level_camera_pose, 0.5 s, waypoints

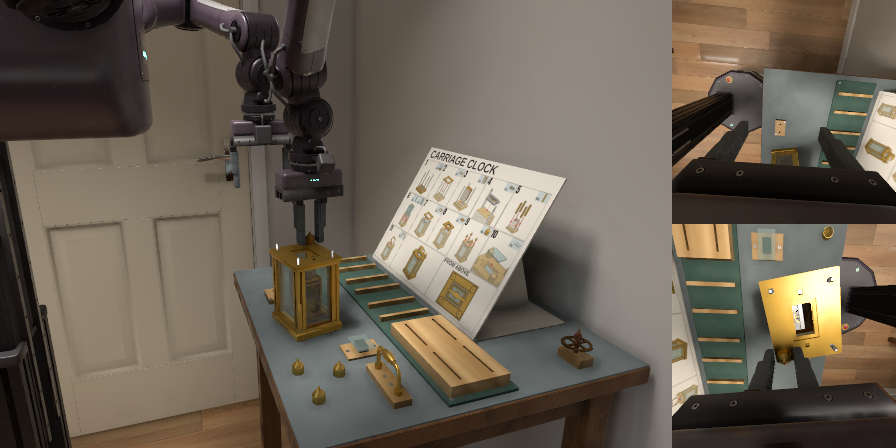R -47 262 814, 0 100 0, -90 0 -44, 24. L -153 189 971, 0 100 0, 95 0 33, 91. Base. Camera 411, 0 28 96, 100 0 0
R488565454500600500410500456024 L462547493500600500595500533091 B500500500

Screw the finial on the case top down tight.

R488565453499600500401499486000
